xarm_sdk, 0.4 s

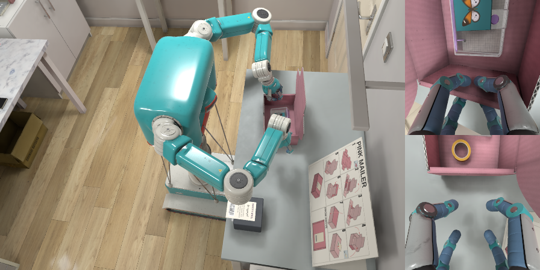R 453 -111 922, 9 17 -98, 80 -60 -3, 59, tips 0 -36 123, 35 0 123, 0 36 123, -36 0 123. L 412 187 863, 37 4 -93, -57 -78 -26, 11, tips 0 12 122, 12 0 122, 0 -12 123, -12 0 123. Base. Camera 425 -821 2160, -21 49 -85, 97 21 -12
right.set_servo_cartesian([453.4, -111.2, 922.4, -178.3, -11.1, 53.1])
right.set_gripper_position(394)
right.move_thumb(0.0, -36.4, 123.5)
right.move_index(35.3, 0.0, 123.1)
right.move_middle(0.0, 35.5, 123.1)
right.move_ring(-35.7, 0.0, 123.2)
left.set_servo_cartesian([412.0, 186.6, 863.1, -164.1, -15.4, -40.3])
left.set_gripper_position(76)
left.move_thumb(0.0, 12.3, 122.1)
left.move_index(12.2, 0.0, 122.4)
left.move_middle(0.0, -12.4, 122.6)
left.move_ring(-12.1, 0.0, 122.7)
base.move(0.0, 0.0, 0.0)

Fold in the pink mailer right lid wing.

right.set_servo_cartesian([487.5, -112.4, 923.7, -164.2, -21.7, 49.0])
right.set_gripper_position(450)
right.move_thumb(0.0, -39.8, 123.4)
right.move_index(40.1, 0.0, 122.9)
right.move_middle(0.0, 40.4, 122.9)
right.move_ring(-40.6, 0.0, 123.0)
left.set_servo_cartesian([411.4, 188.6, 863.6, -164.1, -15.4, -40.6])
left.set_gripper_position(0)
left.move_thumb(0.0, -1.3, 113.8)
left.move_index(-9.4, 0.0, 108.9)
left.move_middle(0.0, 10.1, 108.1)
left.move_ring(10.4, 0.0, 108.2)
base.move(-0.1, 0.0, 0.0)
